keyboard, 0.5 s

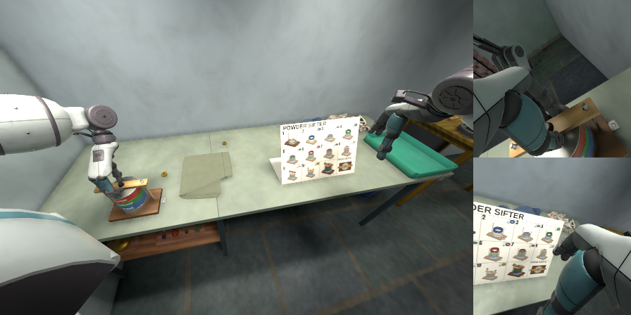R 475 332 415, 0 100 0, 42 0 91, 119, tips 21 -14 152, 30 130 154, 6 130 155. L -466 505 362, -1 100 2, -20 -2 98, 29, tips 21 -30 154, 29 -79 156, 6 -80 154. Base. Head 25 45. Camera 672, 0 70 71, 100 0 0

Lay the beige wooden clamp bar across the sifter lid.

L> z10 thumb 0 8 0 index 0 -9 0 middle 0 -7 0
